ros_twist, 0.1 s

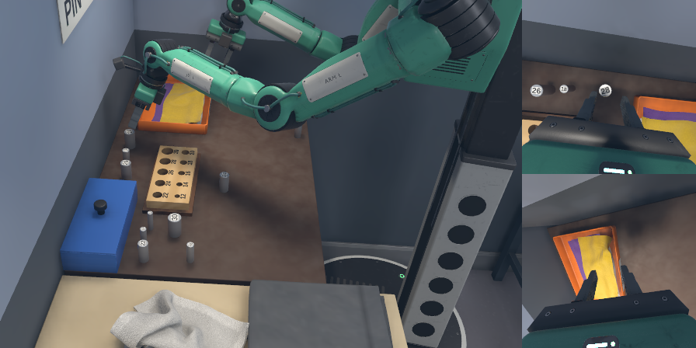R 634 -303 125, 31 6 -95, -93 -18 -31, 45. L 769 22 88, 36 6 -93, 13 -99 -1, 45. Base. Camera 272 1252 899, 9 -80 -60, -98 -18 8

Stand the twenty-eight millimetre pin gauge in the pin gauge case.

right_twist: {linear: {x: 0.000, y: 0.000, z: 0.000}, angular: {x: 0.00, y: 0.00, z: 0.00}}
right_gripper: {position: 0.045}
left_twist: {linear: {x: 0.040, y: 0.017, z: -0.034}, angular: {x: -0.07, y: 0.00, z: 0.15}}
left_gripper: {position: 0.045}
cmd_vel: {linear: {x: 0.000, y: 0.000}, angular: {z: 0.00}}
